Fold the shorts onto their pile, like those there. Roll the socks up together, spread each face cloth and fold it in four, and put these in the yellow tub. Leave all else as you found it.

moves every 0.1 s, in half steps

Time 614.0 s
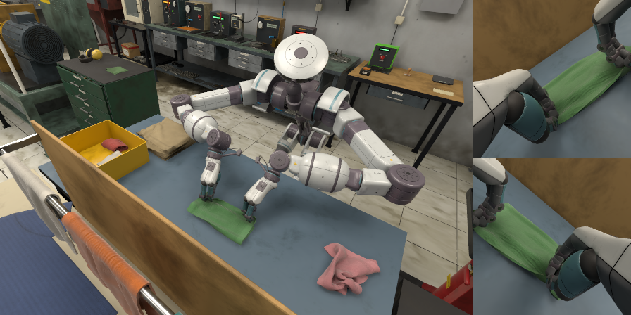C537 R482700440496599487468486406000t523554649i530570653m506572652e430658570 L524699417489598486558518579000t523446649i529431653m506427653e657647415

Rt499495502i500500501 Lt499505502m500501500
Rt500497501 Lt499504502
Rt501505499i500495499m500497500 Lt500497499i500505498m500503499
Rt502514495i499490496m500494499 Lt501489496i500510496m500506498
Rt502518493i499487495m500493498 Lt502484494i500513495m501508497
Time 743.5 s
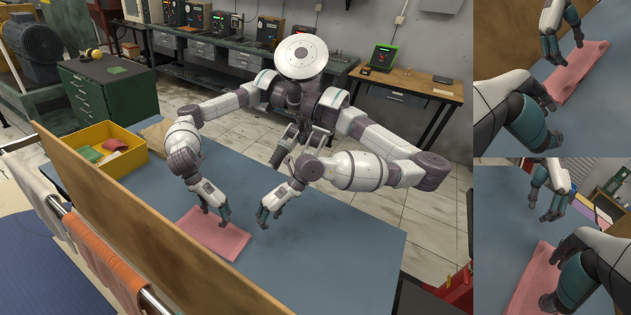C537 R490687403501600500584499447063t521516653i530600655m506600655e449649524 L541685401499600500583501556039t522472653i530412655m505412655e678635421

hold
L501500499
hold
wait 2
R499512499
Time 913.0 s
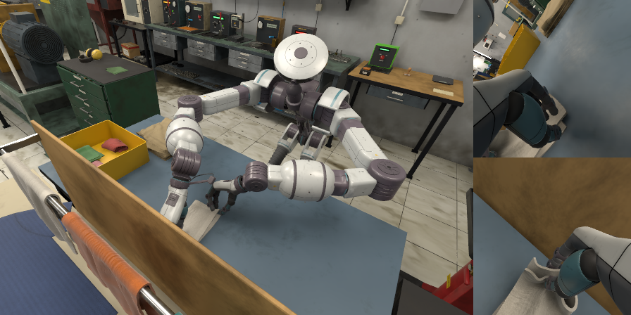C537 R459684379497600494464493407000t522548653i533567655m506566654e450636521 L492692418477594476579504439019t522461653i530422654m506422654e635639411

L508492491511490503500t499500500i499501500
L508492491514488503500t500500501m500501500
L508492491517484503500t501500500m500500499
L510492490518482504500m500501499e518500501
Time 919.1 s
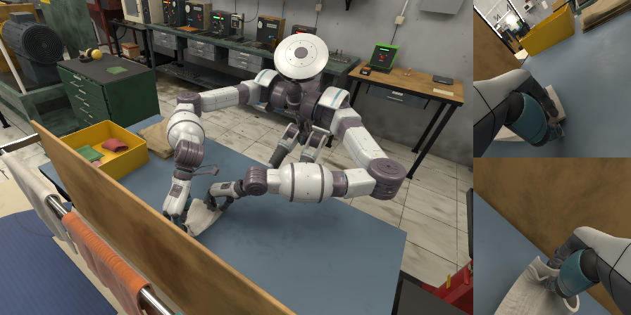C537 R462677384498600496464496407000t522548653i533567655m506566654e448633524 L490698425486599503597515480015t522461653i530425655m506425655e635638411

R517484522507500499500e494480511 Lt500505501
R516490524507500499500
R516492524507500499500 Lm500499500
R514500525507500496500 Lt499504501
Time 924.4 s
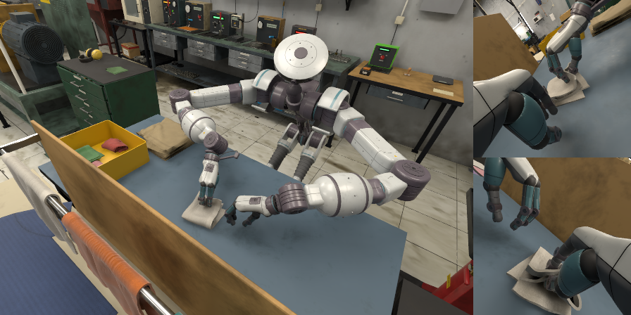C537 R481694427493594468480467408000t523549653i533567655m506566654e429650569 L512688400476597505595524480025t521464653i530420655m506419654e659642415

hold
L500500500
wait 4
R501500501
hold
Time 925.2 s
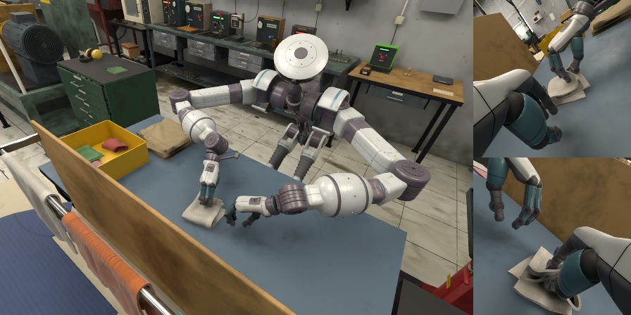C537 R482695427492594467480466408000t523549653i533567655m506566654e429650569 L512688400476597505595524480025t521464653i530420655m506419654e659641415

hold
hold
R501502501500502500500
R504504501497504500500
R507504501497504500500
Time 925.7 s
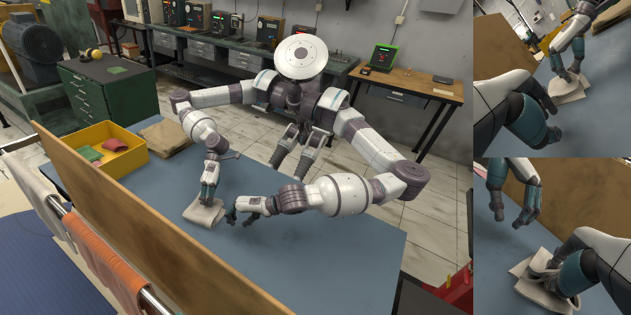C537 R482695428492594466478465409000t523549653i533567655m506567654e429651569 L512688400476597505595524480025t521464653i530420655m506419654e659641415

R507504501499504501500
R506506503500506500500
R506506503
R504502501508502497500t501521492i497486494m501494497
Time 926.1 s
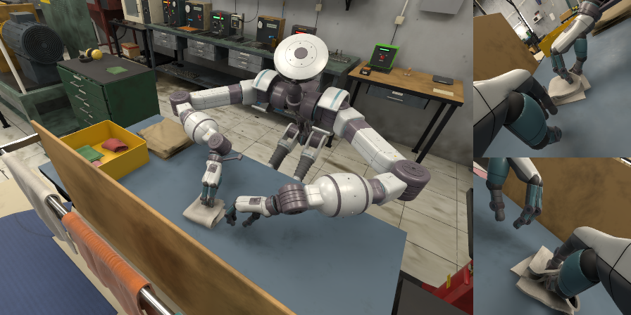C537 R483696428491594467476466409000t522549653i533567655m506567654e430652568 L512688400476597505595524480025t521464653i530420655m506419654e659641415

R503498503518502496500t500509497i497494497m500498499
R501496501521500496500t499496500i498503499m500505500
R501498501517500497500t499499500i498500499m500502500e500474486 L500500500501500501500
R500498503511500497500t500496500i499502499m500505500 L500500500
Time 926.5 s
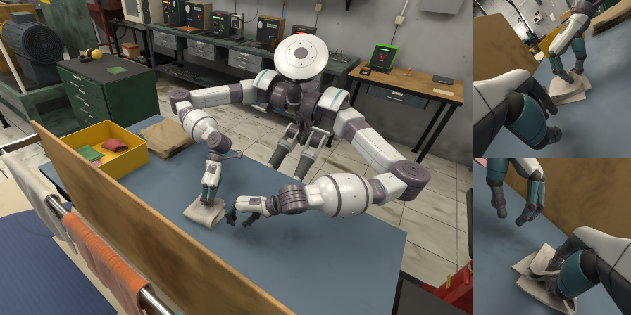C537 R484696429494597479474478406004t521546653i530570655m506570654e430648564 L512687400476597505595525480025t521464653i530420655m506419654e659641415

R501500504511500497500i499501500m500503500
R501498504510500496500t500494500i499505500m500506500
R503498503508500497500t500497500i499503500m501503500
R500498503507500499500t500496500i500505500m500504500
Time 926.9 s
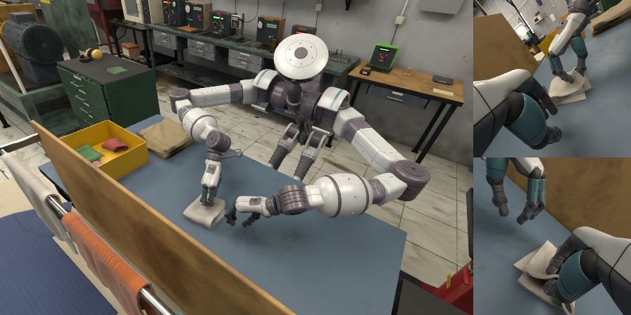C537 R484696430496599484474484405013t521541653i529574654m506575654e430646563 L512688400476597505595525480025t521464653i530420655m506419654e659642415

R500500503507500499500t500499500i501502500m500501500
R500498506507500499500t500496500i501504500m500504500
R501498507t500498500i500501500m500501500
R501496507504500499500t500496500i500504500m500504500
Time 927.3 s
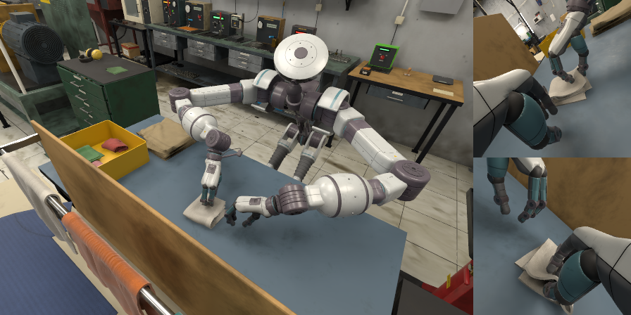C537 R484696431496599488474488404020t521538653i530578654m506578654e430644562 L512688400476597505595525480025t521464653i530420655m506419654e659642415

R501498507504500499500t500499500i500501500m500501500
R501498507504500499500t500496500i500504500m500504500
R503498508504500499500t501498500i500501500m500501500
R501494507504500499500t501495500i500504500m500504500e499488501
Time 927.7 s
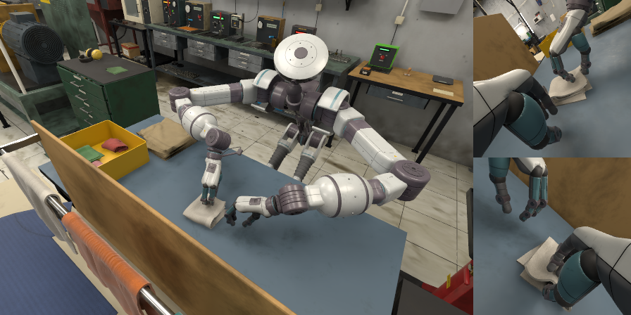C537 R485695433497600491474491404027t521535653i530581654m506582654e430644562 L512688400476597505595525480025t521464653i530420655m506419654e659642415

R501492507504500499500t500499500i500501500m500501500e501484496
R501488507507500499500t500496500i500504500m500504500
R503484506508500497500t500499500i500502500m500501500
R503478503508500497500t500496500i500505500m500504500
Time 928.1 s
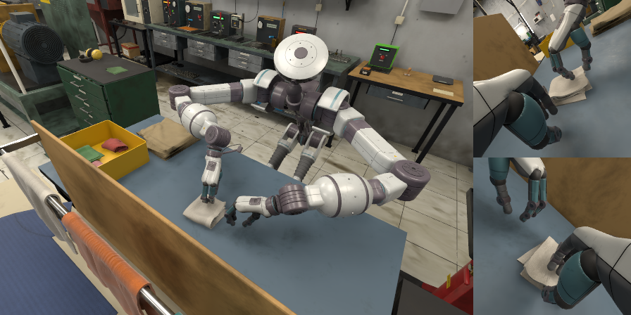C537 R485692435499600496474496404033t521531653i530585654m506585654e430641562 L512688400476597505595525480025t521464653i530420655m506419654e659642415

R501478501508500497500t500499500i500501500m500501500
R499474496507500499500t500496500i500504500m500504500
R499474490t500498500i500501500m500501500
R498474487503500500500t500496500i500503500m500503500
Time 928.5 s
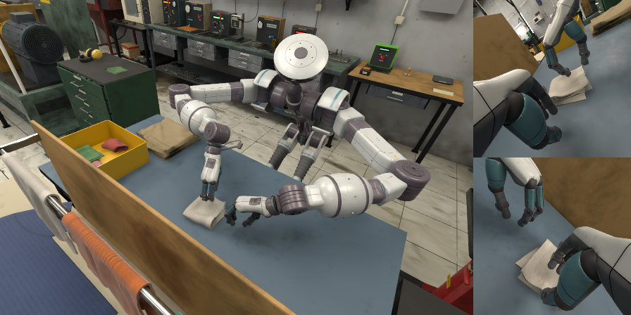C537 R485687434500600500474500403040t521528653i530588654m506588654e431638559 L512688400476597505595525480025t521464653i530420655m506419654e659642415

R497480489503500500500
R496484490m500502500
R496488490
hold
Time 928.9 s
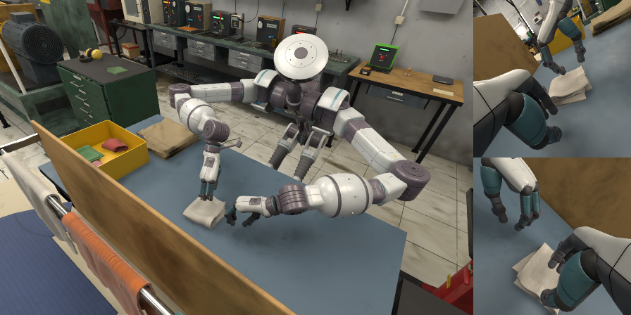C537 R484684432500600501474501403044t521526653i530590654m506590654e431636557 L512688400476597505595525480025t521464653i530420655m506419654e659642415

hold
hold
R499504496500504500500
R497508492500508500500e503496491
R494512486499510501500
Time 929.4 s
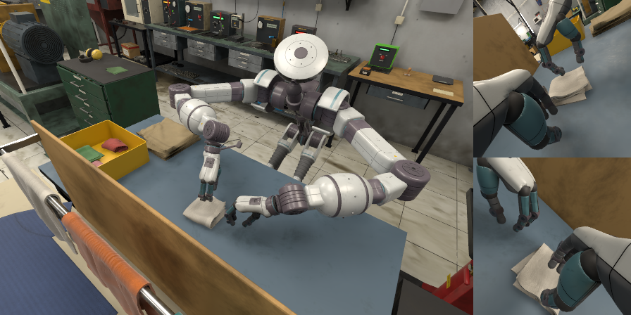C537 R484685431500600501471501404044t521526653i530590654m506590654e432636556 L512687400476597505595525480025t521464653i530420655m506419654e659642415

R491514483496512501500t500501500
R489520483497514500500
R489522483497514500500
R491522486499512501500
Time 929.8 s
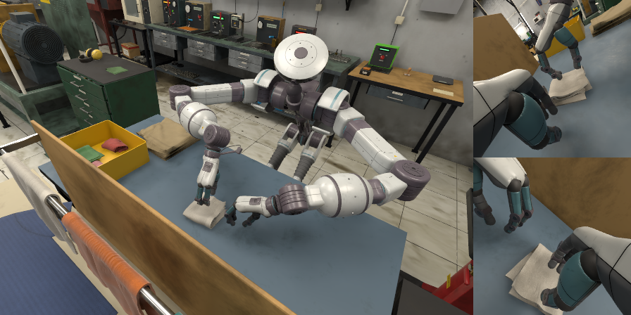C537 R482688428500600499464499407043t521526653i530590654m506590654e433637554 L512687400476597505595525480025t521464653i530420655m506419654e659642415

R496522487499508501500i500499500m500499500
R499522493499506501500
R497522497
R499522501
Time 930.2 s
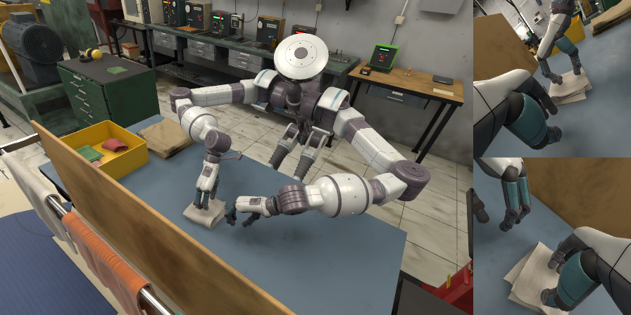C537 R482692426499600498459498409042t521527653i530589654m506589654e433640552 L512688400476597505595525480025t521464653i530420655m506419654e659642415

R500522500e500504500
R500522500
R500522500
R499522501
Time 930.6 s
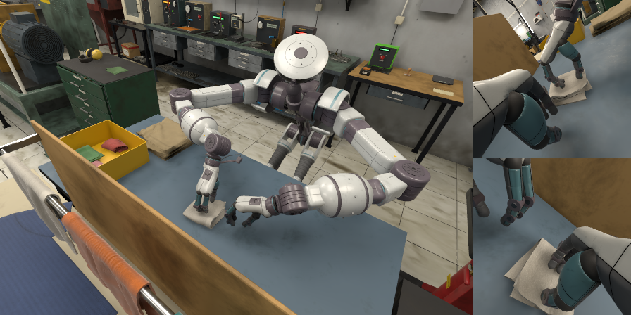C537 R481697426499600498459498409042t521527653i530589654m506589654e433641552 L512688400476597505595525480025t521464653i530420655m506419654e659642415

R500520500
R500518500503500500500
R500518500t500501500i500499500m500499500
Rt501503500
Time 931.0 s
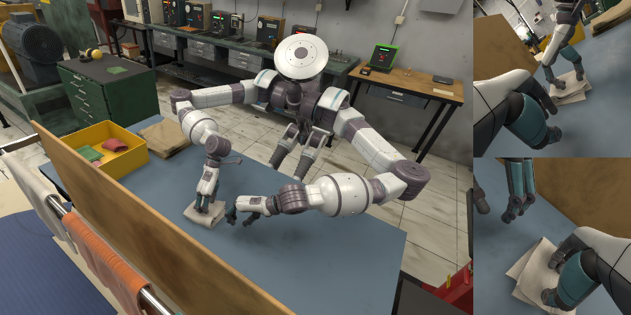C537 R482698426499600498459498409041t521527653i530589654m506589654e434642552 L512687400476597505595525480025t521464653i530420655m506419654e659642415

R499518501t501509499i500495500m500498500
R499518501501500499500t502517496i500490498m500495499
Rt503525493i500483496m500491498
Rt502523494i500484496m500491498
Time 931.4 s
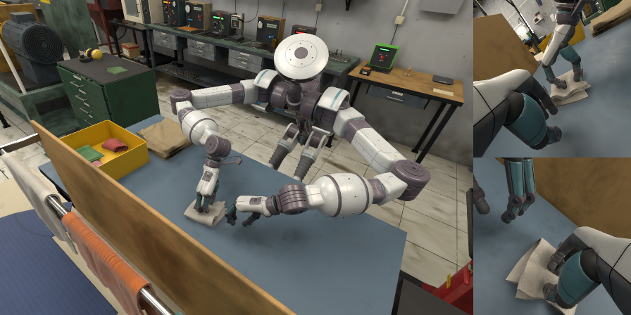C537 R482698426499600498459498409028t522537651i530584654m506586653e433643552 L512687400476597505595525480025t521464653i530420655m506419654e659642415

Rt501517495i500487497m500493499
Ri500489497m500495499
R499516501t501511497m500495500
Ri500490498
Rt501512496i499489497m500495499
Rt501512496i499488497m500494499
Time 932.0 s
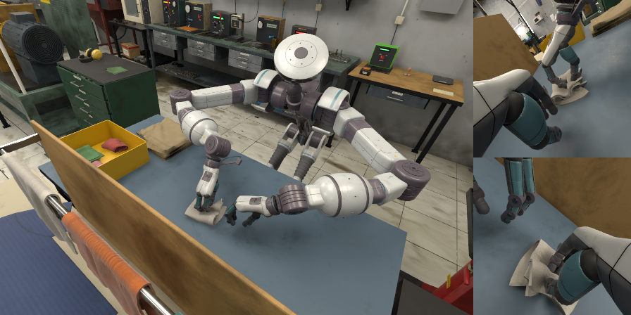C537 R481698426499600498459498409011t523546650i530577653m506578653e433643552 L512687400476597505595525480025t521464653i530420655m506419654e659642415

Rt501515495i500487496m501493498
Rt502517494i500485496
Rt502518493m500493498
Rt501518493i499485495m500493498
Rt501519493i499485495m500493498
Ri500484495
Rm500493498
Rt502520493m500492498
hold
Ri499484494
Rt502521492i499483494m501491497
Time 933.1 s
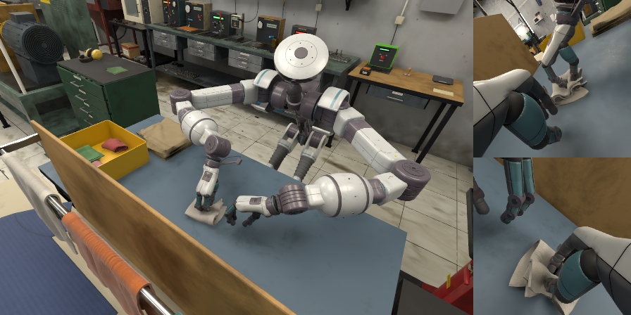C537 R481698425499600498459498409008t523547651i529575653m506575653e433643552 L512687400476597505595525480025t521464653i530420655m506419654e659642415

R500516500
R500514500
R499508499504500499500
R499504499
R500498497504500499500t502522491i500483494
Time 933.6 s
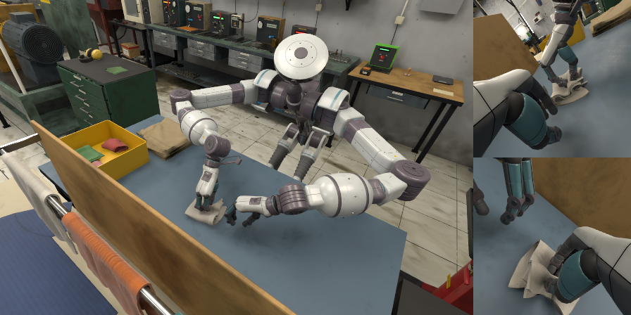C537 R481698425499600499459499409007t523547651i529574653m506574653e434642551 L512687400476597505595525480025t521464653i530420655m506419654e659642415

R500490497
R499482496504500499500m500492497
R499478496t502523491e501480496
R499474496504500499500m500492497
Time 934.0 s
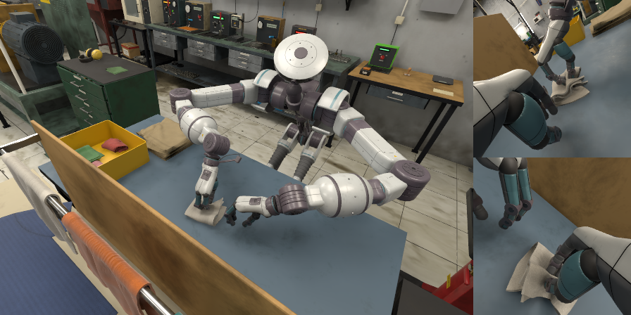C537 R481694425500600502459502409006t523547651i529573653m506574654e434640550 L512687399476597505595525480025t521464653i530420655m506419654e659642415

R499474496504500499500
R499472496506500497500i500484494m501491497
R497472494
R496470496504500499500
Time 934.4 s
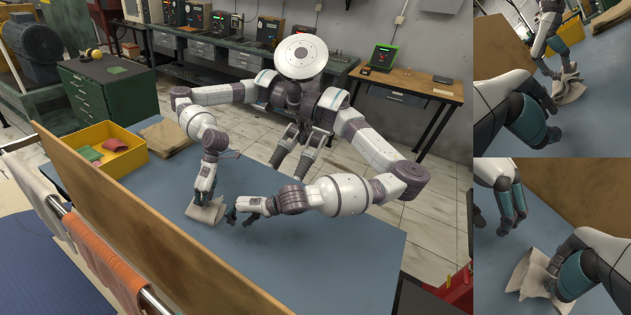C537 R481689424502600505459505409006t523547652i530573653m506573654e435637549 L512688400476597505595525480025t521464653i530420655m506419654e659642415

R497468497506500497500t502524491i500483494
R496464499507502496500
R494462497507502496500m500491496
R493460496507502496500t502525490i499483494m500490496e506472489
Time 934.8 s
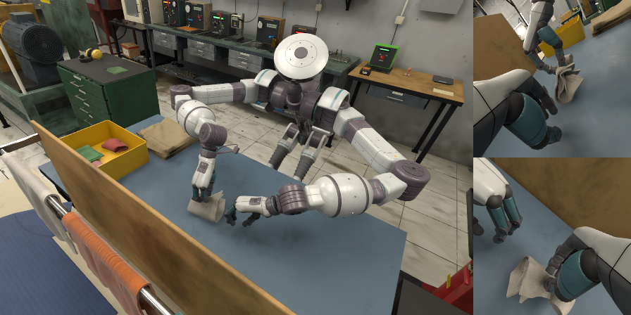C537 R480682424504599509458510410006t523547652i530572654m506573654e435634547 L512687400476597505595525480025t521464653i530420655m506419654e659642415

R494458497508502497500
R494460497508504497500
R494464500508502497500t502526489i499483493
R494476500506502497500
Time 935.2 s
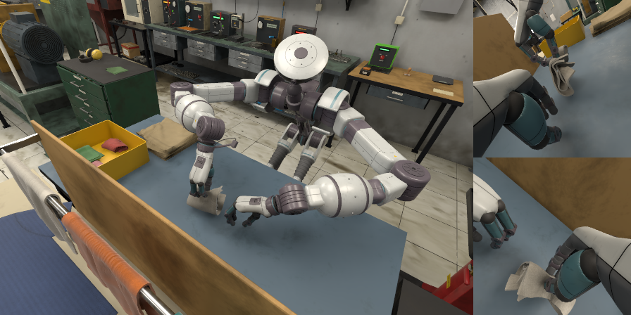C537 R479674424507599515457516411005t522546652i529571654m506572654e437629544 L512687400476597505595525480025t521464653i530420655m506419654e659642415

R494482500504502499500
hold
hold
hold
